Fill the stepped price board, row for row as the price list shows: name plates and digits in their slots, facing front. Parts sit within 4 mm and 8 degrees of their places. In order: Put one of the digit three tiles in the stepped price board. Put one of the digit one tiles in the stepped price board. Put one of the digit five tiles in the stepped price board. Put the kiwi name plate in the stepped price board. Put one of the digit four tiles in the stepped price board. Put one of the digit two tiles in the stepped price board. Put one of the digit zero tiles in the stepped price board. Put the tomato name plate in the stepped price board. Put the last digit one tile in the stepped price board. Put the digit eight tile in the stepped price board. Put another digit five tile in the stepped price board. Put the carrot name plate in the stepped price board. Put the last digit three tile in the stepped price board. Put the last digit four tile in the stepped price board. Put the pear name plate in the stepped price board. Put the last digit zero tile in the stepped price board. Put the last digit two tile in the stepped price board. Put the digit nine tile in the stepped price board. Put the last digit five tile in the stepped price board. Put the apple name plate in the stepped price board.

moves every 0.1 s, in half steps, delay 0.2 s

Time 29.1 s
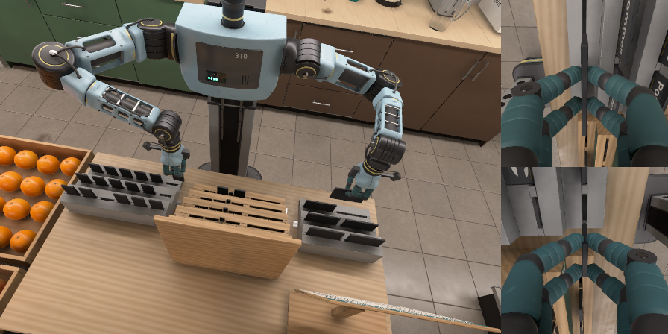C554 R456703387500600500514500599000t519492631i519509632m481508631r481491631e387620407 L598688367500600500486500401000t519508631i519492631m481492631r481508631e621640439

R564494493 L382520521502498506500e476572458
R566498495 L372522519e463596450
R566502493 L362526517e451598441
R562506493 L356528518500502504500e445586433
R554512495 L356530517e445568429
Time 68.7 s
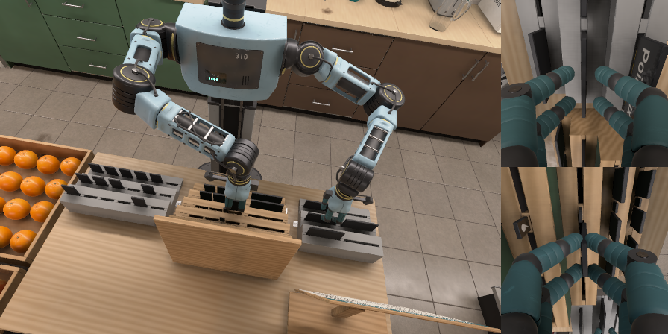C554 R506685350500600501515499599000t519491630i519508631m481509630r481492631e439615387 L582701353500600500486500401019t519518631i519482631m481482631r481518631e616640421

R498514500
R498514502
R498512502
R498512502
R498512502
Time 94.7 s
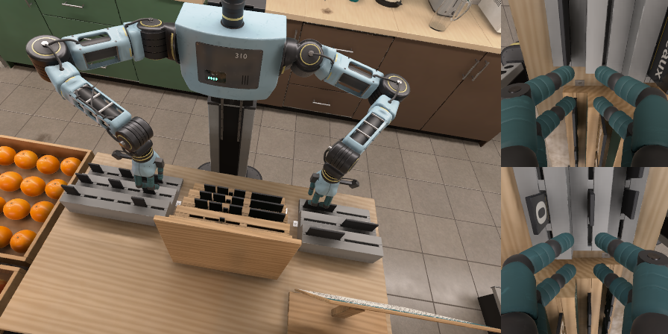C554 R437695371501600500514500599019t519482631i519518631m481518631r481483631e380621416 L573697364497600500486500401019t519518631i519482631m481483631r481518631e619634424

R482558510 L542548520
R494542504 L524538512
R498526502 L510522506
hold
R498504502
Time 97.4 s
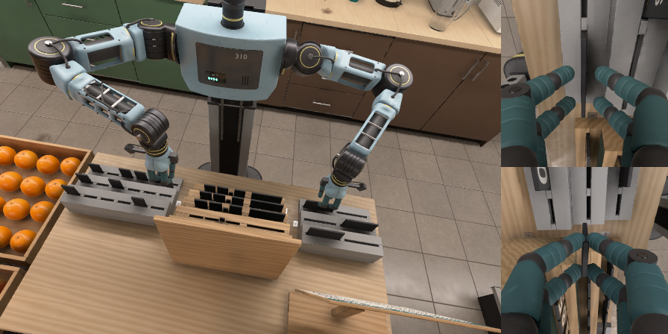C554 R452683369499600500515500599000t519493631i519510632m481508631r481491631e386617409 L584709369500600500486500401019t519518631i519482631m481483631r481518631e621630432

R625448445e617472435
R625450439
R623454433
R621458429
R613470427
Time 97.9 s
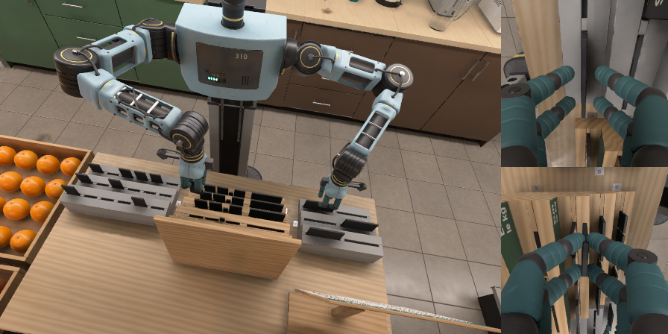C554 R478672357499600501515499599000t519493631i519510632m481508631r481491631e408611394 L584709369500600500486500401019t519518631i519482631m481483631r481518631e621630432

R605482427
R587502435
R567518447
R542528466e570520501
R520530480e538512504
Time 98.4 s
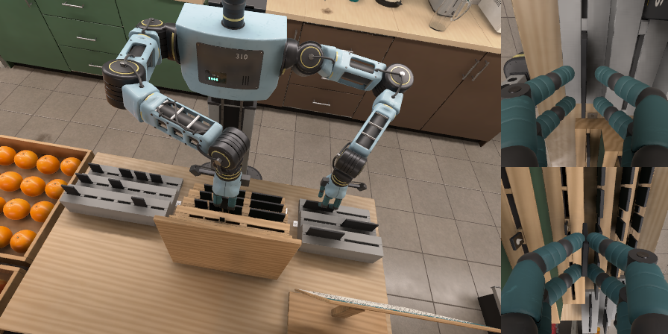C554 R500668342500600501515499599000t519493631i519510632m481508631r481491631e435612387 L584709369500600500486500401019t519518631i519482631m481483631r481518631e621630432

R504522490e516508502
hold
hold
R498502502
hold
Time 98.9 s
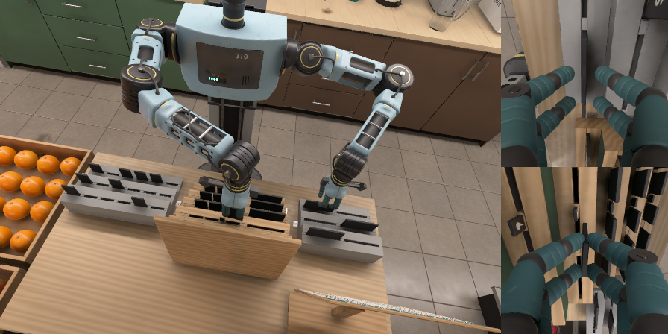C554 R504673339500600500515500599000t519493631i519510632m481508631r481491631e444615387 L584709369500600500486500401019t519518631i519482631m481483631r481518631e621630432

hold
R496498500
R496500496500498500500
R496500492500496500500
R496502490
R496504492500496500500
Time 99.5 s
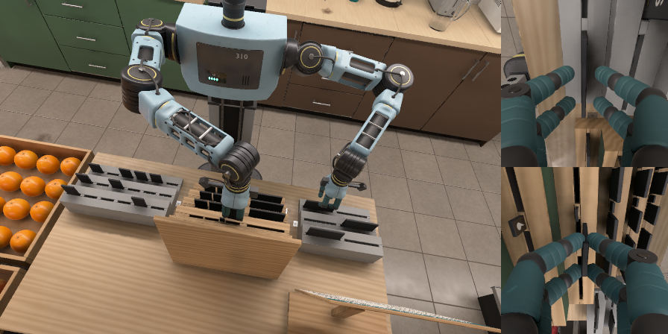C554 R504673338500600500514500599000t519493631i519510632m481508631r481491631e444615387 L584709369500600500486500401019t519518631i519482631m481483631r481518631e621630432

R496508494
R496510498
R496512500
R496514502
R498514502
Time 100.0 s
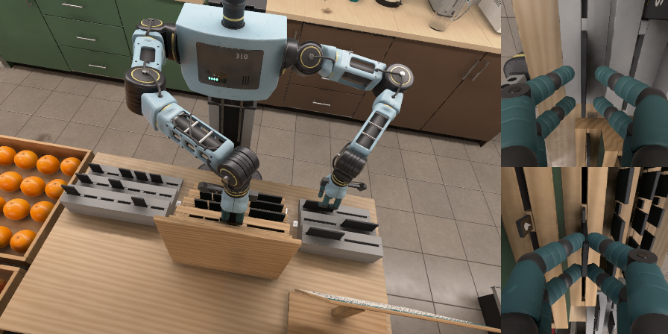C554 R504674336500600500512500599000t519493631i519510632m481508631r481491631e446617387 L584709369500600500486500401019t519518631i519482631m481483631r481518631e621630432

R498514502
R498514502
R498514502
R498512504
R498508504
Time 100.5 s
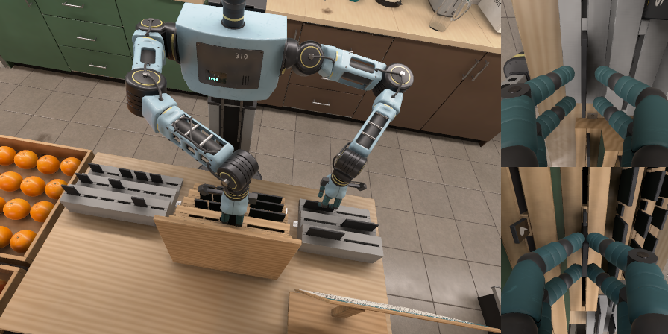C554 R504677336500600500512500599000t519493631i519509632m481508631r481491631e446618387 L584709369500600500486500401019t519518631i519482631m481483631r481518631e621630432

hold
hold
hold
R498502502t500511495i500482491m500485492r500515492
R498504502t500504498i500493497m500494497r500506497
R498502504t500499500i500501500m500501500r500499500
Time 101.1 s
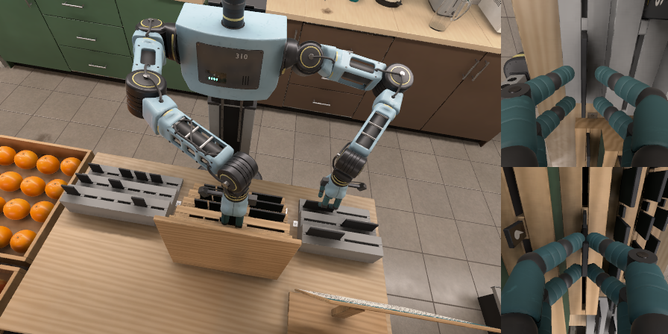C554 R504679336500600500512500599000t519493631i519509632m481508631r481491631e446619387 L584709369500600500486500401019t519518631i519482631m481483631r481518631e621630432

R498494506t500497500i500503500m500503500r500497500
R498484506t500496500i500505500m500505500r500495500
R496472504t500489499i500509499m500509499r500490500
R488458506t500491499i500506499m500507499r500493500
R474450512t500495499i500503499m500504500r500497500
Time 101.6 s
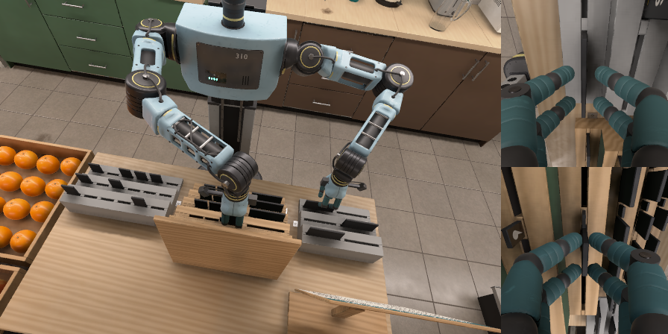C554 R504679336500600500512500599007t519490632i519513632m481511631r481488631e446619387 L584709369500600500486500401019t519518631i519482631m481483631r481518631e621630432

R446458525e436468499
R416476535t500501500
R390496545
R377512551
R371524553e366500525
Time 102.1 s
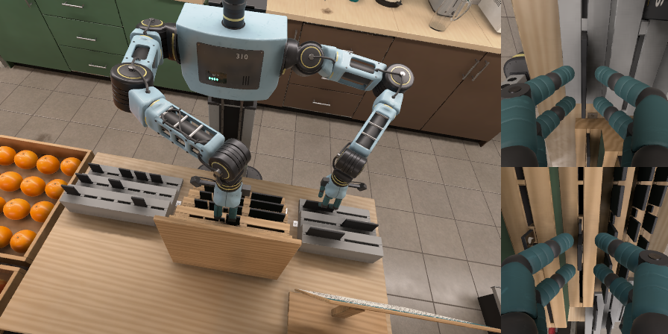C554 R499671338500600500512500599020t519482631i519518631m481518631r481482631e437614387 L584709369500600500486500401019t519518631i519482631m481483631r481518631e621630432

R369530555e370504535
R371534555e376506545
R371536557502502500500e383510553
R369536555
R369536555
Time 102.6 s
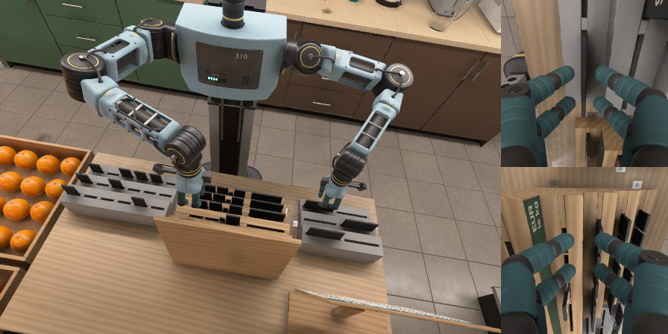C554 R473675349500600499512501599019t519483631i519518631m481518631r481482631e409613393 L584709369500600500486500401019t519518631i519482631m481483631r481518631e621630432

R369536555
R369536555
R369536555
R371536555e421518599
R371538555
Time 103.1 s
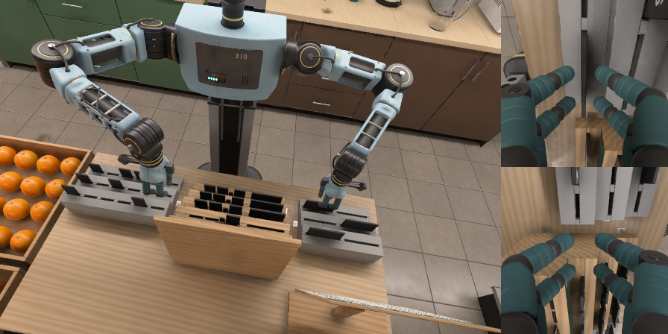C554 R447682360501600499513501599019t519483631i519518631m481518631r481482631e387617408 L584709369500600500486500401019t519518631i519482631m481483631r481518631e621630432

R371538553
R373540553
R375546553
R387554549500502502500
R402562543
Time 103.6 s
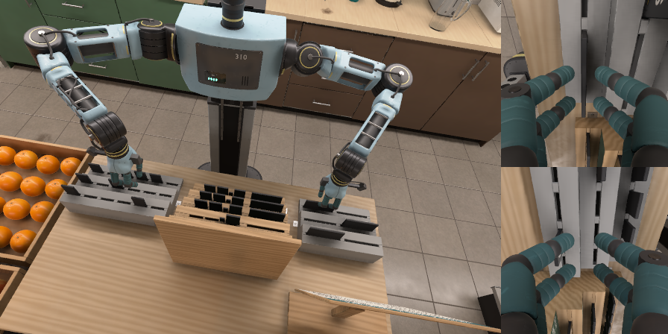C554 R421690370501600500513500599019t519483631i519518631m481518631r481482631e373622429 L584709369500600500486500401019t519518631i519482631m481483631r481518631e621630432

R430568531
R458568518
R482558510
R494542504500500500500
R498524502
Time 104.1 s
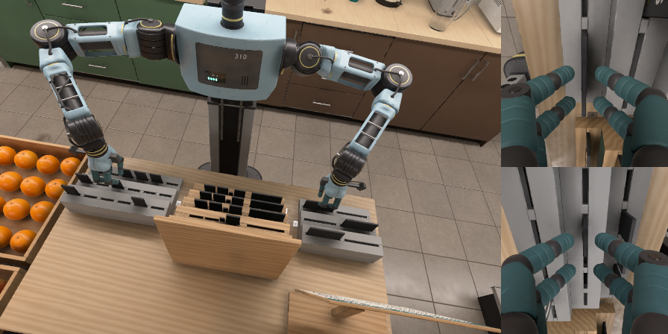C554 R403702378501600500514500599019t519483631i519518631m481518631r481482631e369626443 L584709369500600500486500401019t519518631i519482631m481483631r481518631e621631432

hold
hold
hold
hold
hold
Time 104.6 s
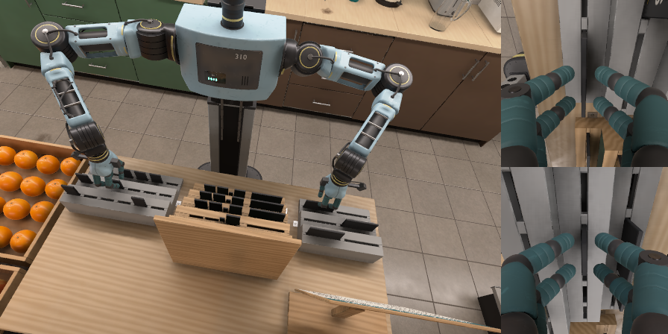C554 R402708378501600500514500599019t519483631i519518631m481518631r481482631e369627443 L584709369500600500486500401019t519518631i519482631m481483631r481518631e621631432

hold
R502500502
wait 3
R500500502t500504500i500496500m500495500r500504500
R500502502
Rt500504500i500496500m500495500r500504500
R500502502t500504500i500496500m500495500r500504500
Rt500504500i500496500m500495500r500504500
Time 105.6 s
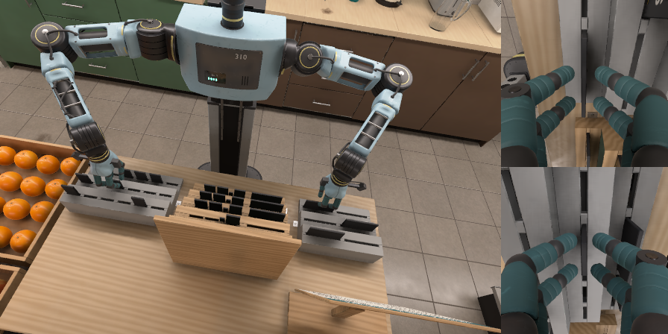C554 R403708378501600500514500599013t519486631i519515631m481514631r481485631e369627442 L584709369500600500486500401019t519518631i519482631m481483631r481518631e621631432

R500498502t500504500i500496500m500495500r500504500
R500488502t500504500i500496500m500495500r500504500
R502474502t500504500i500496500m500499500r500499500
R506450500t500502499i500496498m500495498r500504498
R514428496t500506497i500489495m500488494r500512495e498484498
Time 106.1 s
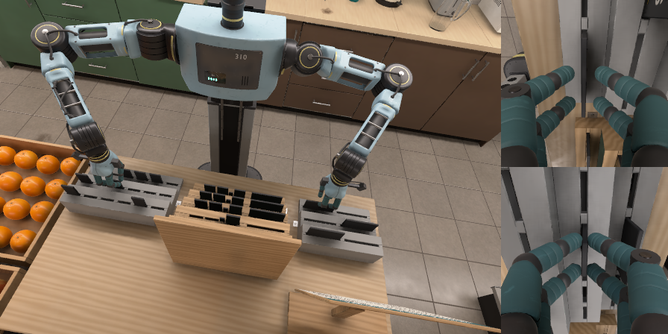C554 R403707378501600500514500599004t519491631i519511631m481509632r481489631e369627442 L584709369500600500486500401019t519518631i519482631m481483631r481518631e621631432

R538414484t500511494i500482491m500481490r500519491e508478476
R568412473i500482491m500481490r500519491e513468450
R594420461e521468422
R610428455
R620440453
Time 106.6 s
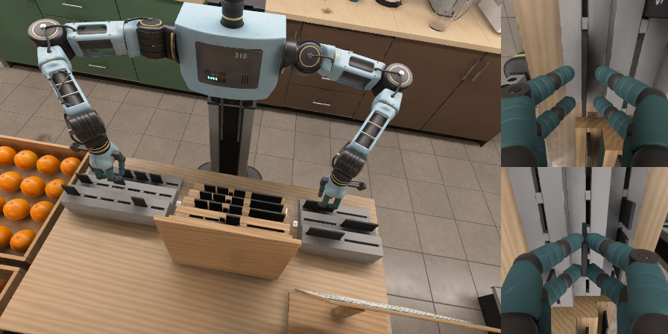C554 R410693375501600499514500599001t519492630i519509630m481508631r481491630e369624441 L584709369500600500486500401019t519518631i519482631m481483631r481518631e621630432

R625448451
R629456451500500500500
R629458451e579468391
R629460449
R629460449
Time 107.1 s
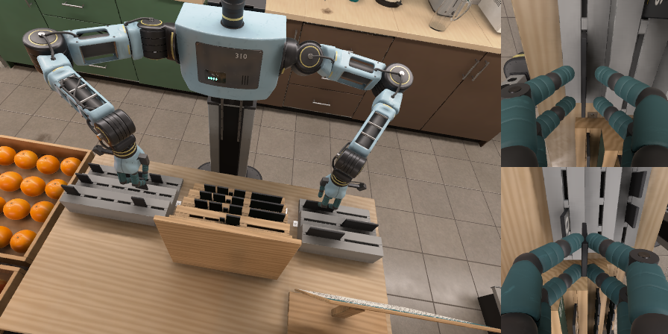C554 R434682365500600500514500599001t519492630i519509630m481508631r481491630e378618420 L584709369500600500486500401019t519518631i519482631m481483631r481518631e621630432

R629460449
R629460449
R627462449e615482429
R627464449e619484439
R623470451e621488449
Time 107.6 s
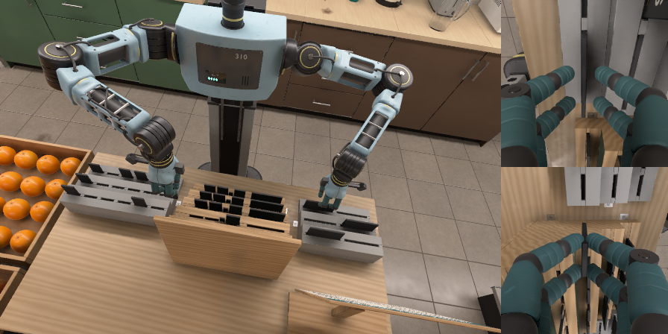C554 R460674353499600501514500599000t519492630i519509630m481507631r481491630e396613400 L584709369500600500486500401019t519518631i519482631m481483631r481518631e621630432

R616476455e618496459
R600492461e606504469
R580506467
R552518477
R528522488
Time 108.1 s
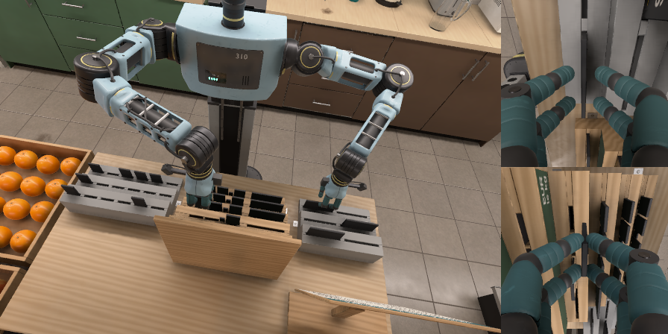C554 R483669343499600501514499599000t519492630i519509630m481507631r481491630e420611390 L584709369500600500486500401019t519518631i519482631m481483631r481518631e621630432

R510518494
hold
hold
hold
hold
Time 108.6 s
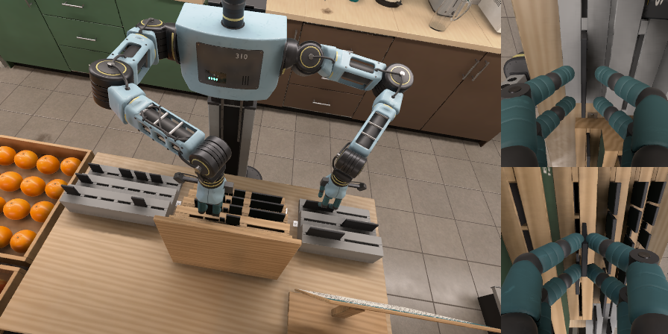C554 R489673341500600500514500599000t519492630i519509630m481507631r481491630e428613388 L584709369500600500486500401019t519518631i519482631m481483631r481518631e621630432

hold
R496498504
R494498504
hold
hold
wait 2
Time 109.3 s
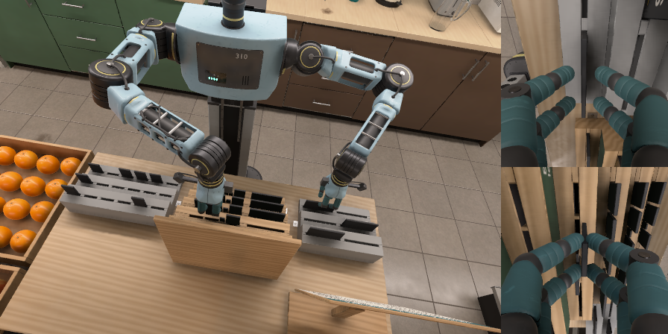C554 R488673341500600500514500599000t519492630i519509630m481507631r481491630e427613388 L584709369500600500486500401019t519518631i519482631m481483631r481518631e621630432

R496500500
R496500496502498500500
R496502492
R496502490502496500500
R498504490
R498508494
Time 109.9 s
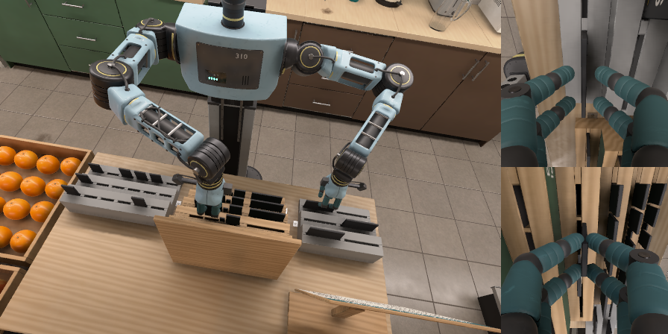C554 R488673340500600501513499599000t519492630i519509630m481507631r481491630e428614388 L584709369500600500486500401019t519518631i519482631m481483631r481518631e621630432

R498512496500498498500
R498514500
R496514502
R496514502
R498512502
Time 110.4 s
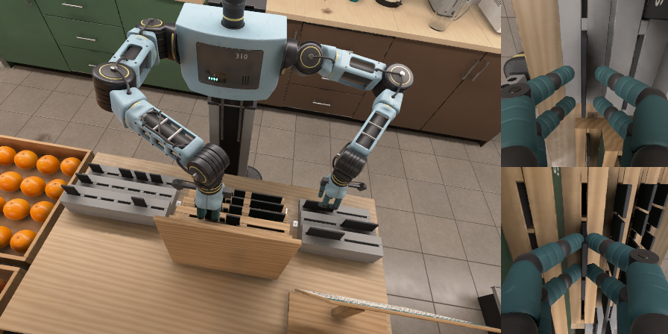C554 R488675338501600501512499599000t519492630i519509630m481507631r481491630e429615387 L584709369500600500486500401019t519518631i519482631m481483631r481518631e621630432

R498512502
R498512504
R498512504
hold
R498504502
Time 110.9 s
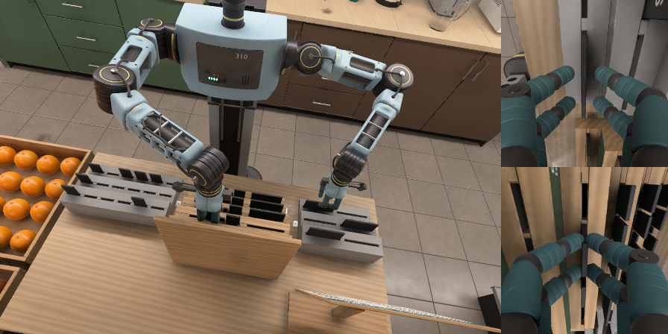C554 R488678338500600501511499599000t519492630i519509630m481507631r481491630e429617387 L584709369500600500486500401019t519518631i519482631m481483631r481518631e621630432

R498502502
hold
hold
hold
R498500502t500505498i500490496m500489495r500510496
R498502504t500501500i500499500m500499500r500501500 L498500502
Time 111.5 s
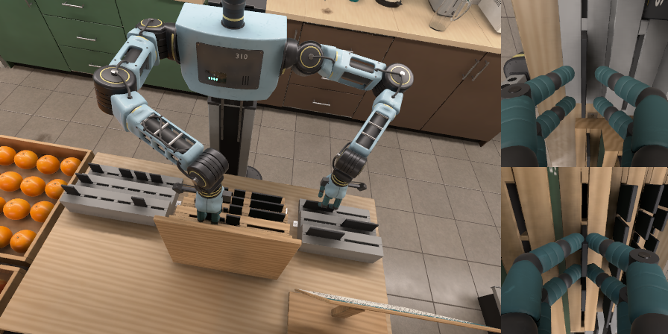C554 R488679338501600501512499599001t519492630i519509630m481508631r481491630e429617387 L584709369500600500486500401019t519518631i519482631m481483631r481518631e621630432

R498500504t500498500i500502500m500502500r500498500 L498502502
R498494506t500496500i500504500m500504500r500496500
R498484504t500493500i500507500m500509500r500493500 L498504502
R496472504t500493500i500507500r500493500 L498504502
R488458506i500504500m500506500r500496500e494474504 L498506504
R474452510i500502500 L498506504
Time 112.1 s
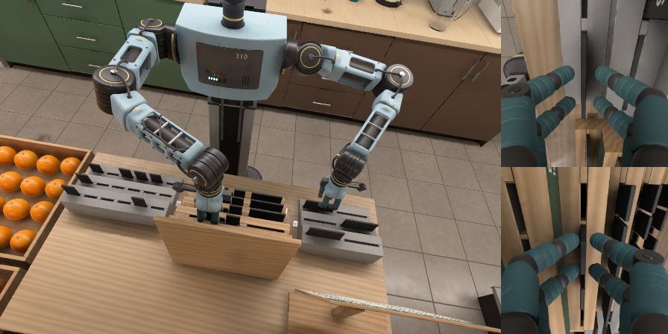C554 R488678339501600501511499599012t519486631i519514631m481514631r481485631e429617387 L584709369500600500486500401019t519518631i519482631m481483631r481518631e621630432

R446462519 L496506504
R418480529 L496508502
R392504535500502500500 L496508502500500498500
R376520539 L498510502
R370532541e384508547 L498510502
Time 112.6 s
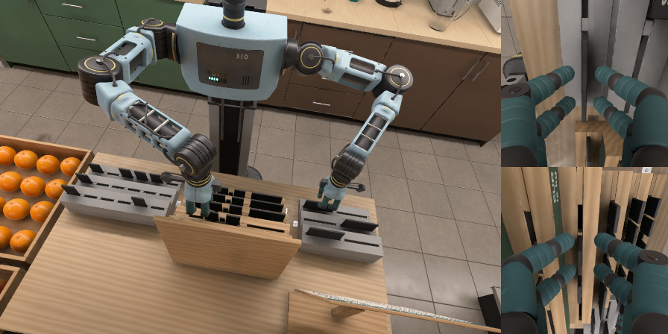C554 R480671341501600501512499599019t519483631i519517631m481518631r481483631e421613389 L584711369500600500486500401019t519518631i519482631m481483631r481518631e621631432

R368540543e391512553 L500510502
R370542545e397516559 L500508502
R368546545500502502500e403518565 L500508502
R370548543 L498506502
R372554541 L498506502
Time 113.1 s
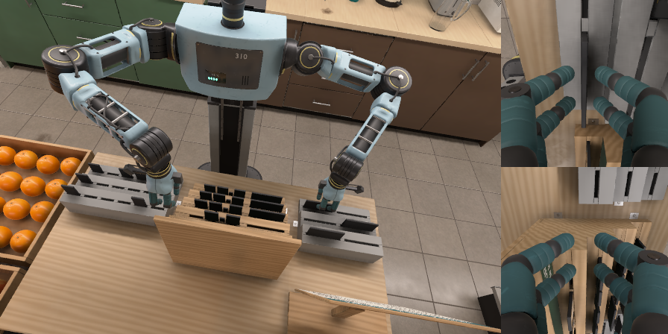C554 R454678349501600500513500599019t519483631i519517631m481518631r481483631e398614398 L584713369500600500486500401019t519518631i519482631m481483631r481518631e621632431

R386562539 L498504502
R402568533 L498504502
R432572525 L498504502
R460570514 L500504502
R482558508
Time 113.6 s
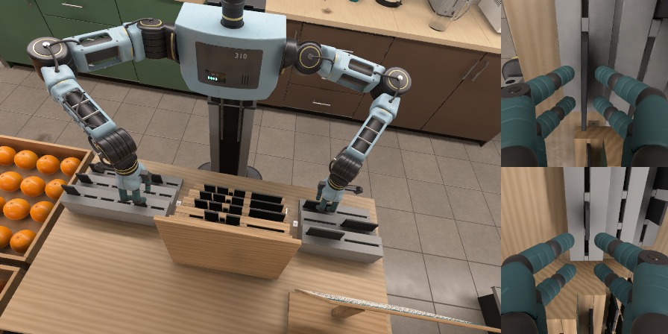C554 R431690357501600500513500599019t519483631i519517631m481518631r481483631e382620413 L584715369500600500486500401019t519518631i519482631m481483631r481518631e621632431

R494542504 L500502502
R498524504 L500502502
hold
hold
hold
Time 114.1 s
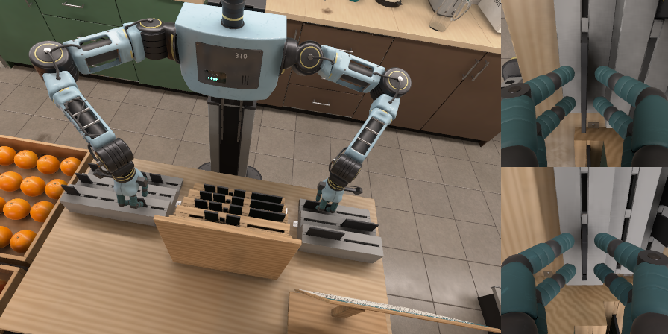C554 R428700358500600500513500599019t519483631i519517631m481518631r481483631e380624415 L584715369500600500486500401019t519518631i519482631m481483631r481518631e621633430

R500500502
hold
hold
hold
R502500500
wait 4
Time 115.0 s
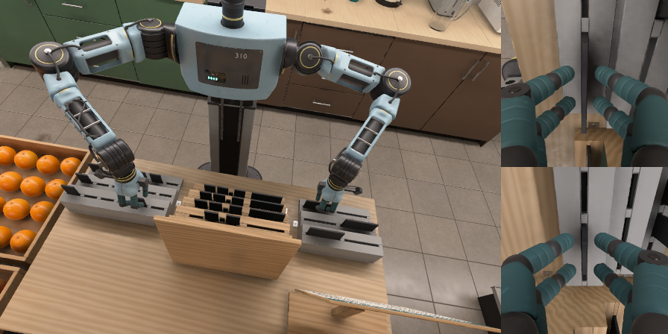C554 R428700358500600500513500599019t519483631i519517631m481518631r481483631e381624415 L584715369500600500486500401019t519518631i519482631m481483631r481518631e621633430

R498502504500502500500t500504501i500495500m500494500r500505500 L500500502t500495500i500504500m500506500r500494500
R498504504e502494500 L502502502500502500500
Rt500504500i500495500m500494500 L502504502t500495500i500504500m500506500r500494500
Rt500506500i500495500m500494500r500505500 Lt500495500i500504500m500506500r500494500
Rt500506500i500495500m500494500r500505500 Lt500495500i500504500m500506500r500494500
Rt500505500i500495500m500494500r500505500 L500496502t500495500i500504500m500506500r500494500
R498490502t500502500i500499500m500498500r500501500 L500486502t500495500i500504500m500501499r500499499
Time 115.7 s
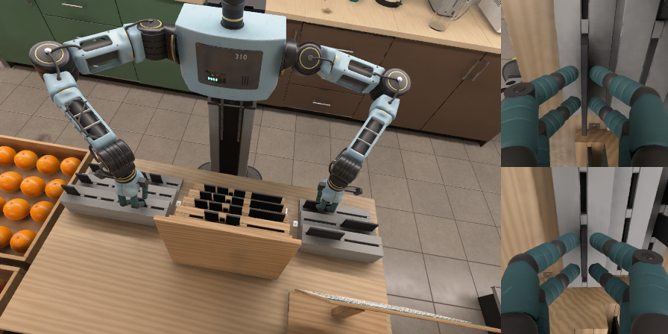C554 R428701358500600500514500599008t519488631i519512631m481511631r481488631e381624414 L584716369500600500485500401009t519512631i519487631m481489631r481511632e621633430

R498480502t500505498i500492497m500492496r500508497 L498472502t500499500i500501500m500504499r500496499
R500462502t500510495i500485493m500484492r500515493 L496446500t500495497i500508497m500512495r500489495
R504444502t500513493i500480489m500480489r500520489 L490422500t500490495i500515493m500519491r500482492
R514424498i500481490r500519490 L474400496t500487493i500519490m500522488r500478488
R528410494 L450388491500500502500t500488494
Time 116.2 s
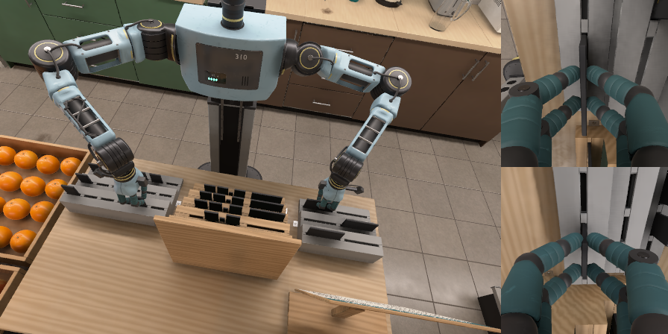C554 R428698358500600500514500599001t519492631i519509631m481508631r481490631e381623415 L584712369500600500485500401003t519508631i519489631m481491632r481509632e621632431

R550408485 L428388479
R572414479e542462456 L412394469m500521489e479530434
R590428475 L398406457502500504500
R600438471 L391416449
R608450471 L387426441502500504500
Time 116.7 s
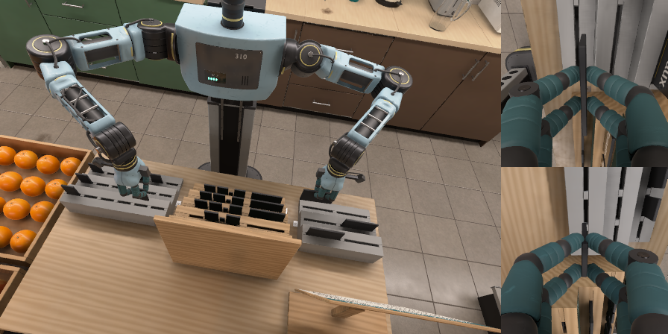C554 R435682356500600500514500599000t519492631i519509631m481508631r481491631e383618412 L574692366500600500485500401000t519507630i519490631m481492632r481508632e620632427

R610456469 L387430433500500504500
R612464469e589480441 L387436427e415514381
R610470469e593482447 L389442423500500504500e413484389
R604480473 L395450421e411466399
R596488475 L403460421e413456413
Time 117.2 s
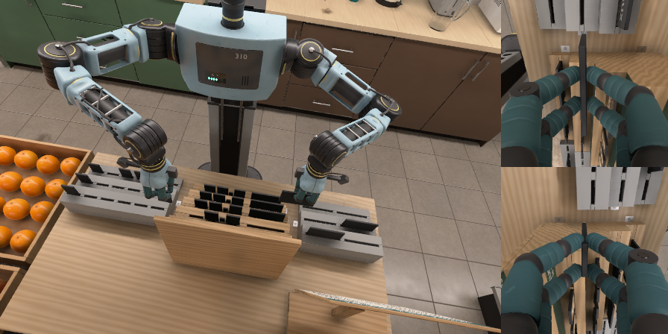C554 R456672349500600501514499599000t519492631i519509631m481508631r481491631e398612399 L552677354497600501486501401000t519507630i519490631m481492632r481508632e607640405

R578500481 L417476427498500502500e421460431
R562512485 L431490439
R538518492 L454506458
R522520496 L472514474
R508514500 L488516488
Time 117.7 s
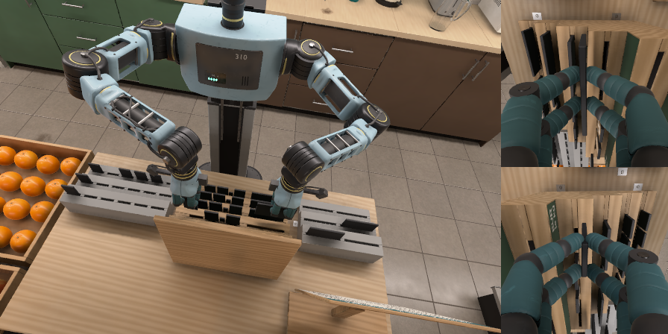C554 R474670343500600501514499599000t519492631i519509631m481508631r481491631e415611391 L534670338496600502486502401000t519507630i519490631m481492632r481508632e590633388

L496510496498500502500
L498504502
hold
hold
hold
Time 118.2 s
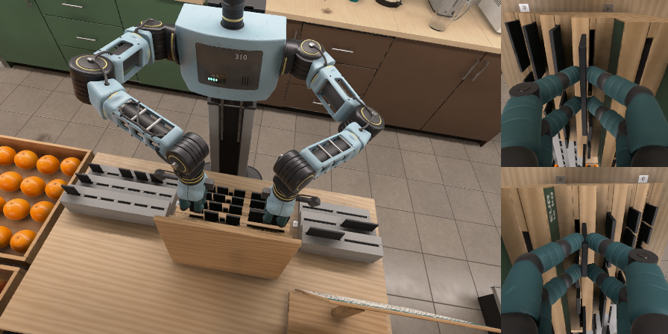C554 R477673343500600501514499599000t519492631i519509631m481508631r481491631e417613390 L530672335495600501486501401000t519507630i519490631m481492632r481508632e587633386

hold
L500498502
R498500498 L500498498
R498500494 L498500492500502500500
R498502490500498500500t500511495 L498502490502504500500
R498504490 L496504488
R498506492 L496506490
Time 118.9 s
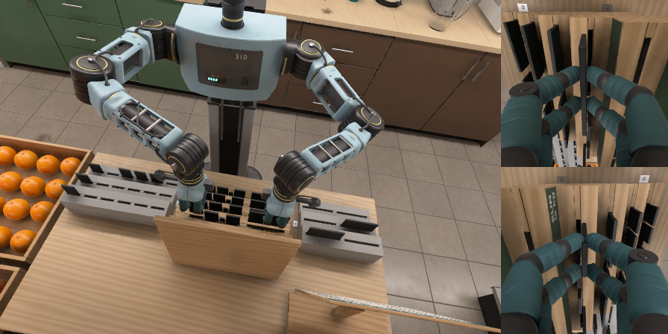C554 R477673342500600501514499599000t519492631i519509631m481508631r481491631e417613390 L530672334495600501485501401000t519507630i519490631m481492632r481508632e587633386

R498510496500498500500 L498510494500502500500
R498512498 L500512498
R498514500 L500512502t500490495i500518490
R498514502 L502510502
R498512502 L504508502
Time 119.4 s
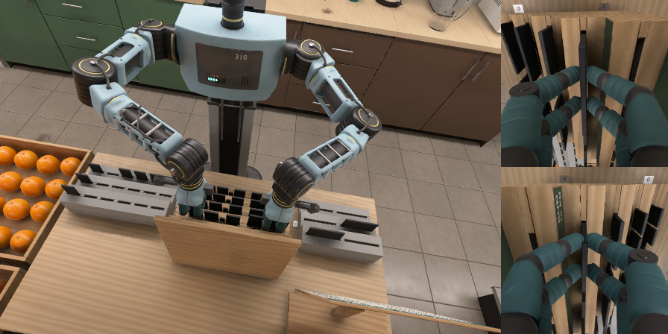C554 R477675340500600501513499599000t519492631i519509631m481508631r481491631e418614390 L530674332495600502483501401000t519507630i519490631m481492632r481508632e585633385

R498512502 L504508502
R498512502 L500508504500500496500
R498512504 L496510504498500494500
R500512504 L494510502498500492500
L494512502
